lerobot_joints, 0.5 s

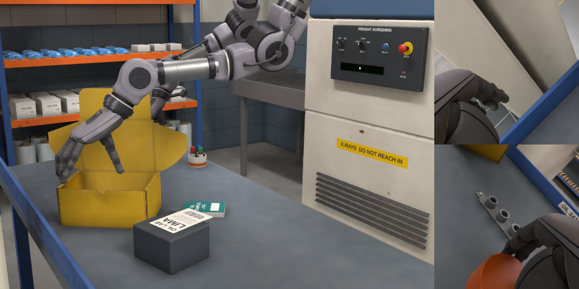R joints -14 39 75 80 -42 -67, 319 -487 76, 0 -1 -100, 84 54 -1, 60, tips 15 8 124, 24 82 125, 5 83 125, -12 41 57, -27 39 52. L joints 20 -12 65 -15 -49 6, 600 168 179, 0 0 -100, -100 0 0, 96, tips 15 12 123, 26 -105 124, 5 -106 125, -16 -106 122, -40 -102 103. Torso joints 704. Base. Camera 700 1215 505, -33 -91 -26, -94 34 -1
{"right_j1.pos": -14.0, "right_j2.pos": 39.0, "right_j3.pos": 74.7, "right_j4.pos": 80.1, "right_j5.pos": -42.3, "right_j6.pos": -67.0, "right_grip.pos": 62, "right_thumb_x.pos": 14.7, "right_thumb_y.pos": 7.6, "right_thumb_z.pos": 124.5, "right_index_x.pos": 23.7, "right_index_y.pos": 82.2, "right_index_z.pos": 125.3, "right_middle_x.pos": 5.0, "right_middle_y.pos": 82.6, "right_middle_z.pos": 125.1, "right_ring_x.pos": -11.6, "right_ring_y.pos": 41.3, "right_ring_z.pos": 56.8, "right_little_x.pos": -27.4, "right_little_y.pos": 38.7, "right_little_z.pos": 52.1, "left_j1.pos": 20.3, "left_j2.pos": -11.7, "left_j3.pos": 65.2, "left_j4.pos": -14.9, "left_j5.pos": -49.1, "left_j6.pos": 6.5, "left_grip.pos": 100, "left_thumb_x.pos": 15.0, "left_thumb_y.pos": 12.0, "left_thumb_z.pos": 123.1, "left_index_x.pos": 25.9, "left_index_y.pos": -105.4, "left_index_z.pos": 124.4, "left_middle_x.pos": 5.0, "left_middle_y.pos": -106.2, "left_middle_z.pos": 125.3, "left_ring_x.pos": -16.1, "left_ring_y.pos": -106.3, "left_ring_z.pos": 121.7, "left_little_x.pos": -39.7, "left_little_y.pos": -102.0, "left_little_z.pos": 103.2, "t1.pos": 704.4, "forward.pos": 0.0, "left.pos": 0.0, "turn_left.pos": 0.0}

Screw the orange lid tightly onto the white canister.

{"right_j1.pos": -19.8, "right_j2.pos": 40.1, "right_j3.pos": 90.0, "right_j4.pos": 79.6, "right_j5.pos": -66.7, "right_j6.pos": -92.4, "right_grip.pos": 47, "right_thumb_x.pos": 17.6, "right_thumb_y.pos": 46.0, "right_thumb_z.pos": 116.5, "right_index_x.pos": 21.7, "right_index_y.pos": 61.4, "right_index_z.pos": 122.3, "right_middle_x.pos": 5.0, "right_middle_y.pos": 62.7, "right_middle_z.pos": 120.1, "right_ring_x.pos": -11.6, "right_ring_y.pos": 42.2, "right_ring_z.pos": 55.9, "right_little_x.pos": -27.4, "right_little_y.pos": 39.7, "right_little_z.pos": 51.3, "left_j1.pos": 20.2, "left_j2.pos": -11.7, "left_j3.pos": 65.3, "left_j4.pos": -14.9, "left_j5.pos": -49.1, "left_j6.pos": 6.5, "left_grip.pos": 100, "left_thumb_x.pos": 15.0, "left_thumb_y.pos": 12.0, "left_thumb_z.pos": 123.1, "left_index_x.pos": 25.9, "left_index_y.pos": -105.4, "left_index_z.pos": 124.4, "left_middle_x.pos": 5.0, "left_middle_y.pos": -106.2, "left_middle_z.pos": 125.3, "left_ring_x.pos": -16.1, "left_ring_y.pos": -106.3, "left_ring_z.pos": 121.7, "left_little_x.pos": -39.7, "left_little_y.pos": -102.0, "left_little_z.pos": 103.2, "t1.pos": 704.3, "forward.pos": 0.1, "left.pos": 0.1, "turn_left.pos": 0.0}
